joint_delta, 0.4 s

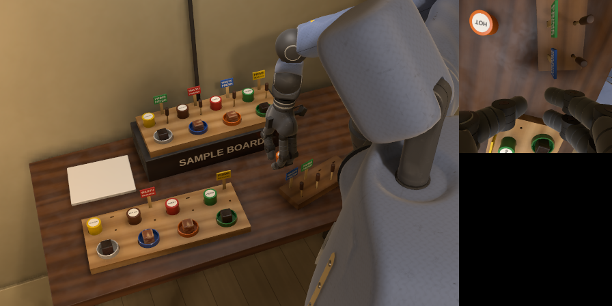R joints 74 107 -98 120 -62 -3 -35, 365 -688 147, 9 10 -99, -72 69 1, 19, tips 0 -21 176, 15 20 178, -15 21 178. Torso joints 887. Base. Camera 110 559 1298, 23 -71 -66, -96 -27 -4

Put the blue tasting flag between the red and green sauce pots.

R494547470507532504400501t500500500i500500500m500499500 T501 B500500500
